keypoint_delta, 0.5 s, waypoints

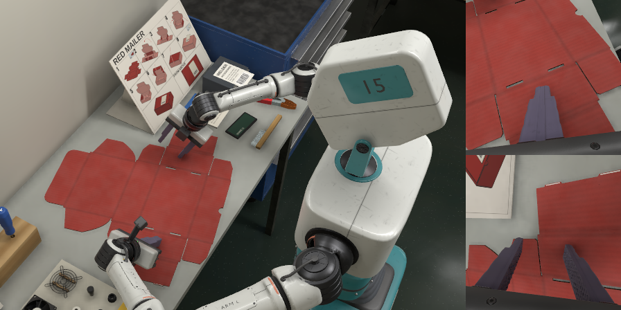R -102 1445 1193, -38 90 20, 79 43 -43, 65. L -126 1458 864, 32 74 59, 88 0 -48, 0. Base. Camera 1477, 4 78 63, 100 -6 0

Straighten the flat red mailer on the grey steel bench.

R574504470497500502505503497 L509504488499501498499501498 B500500500
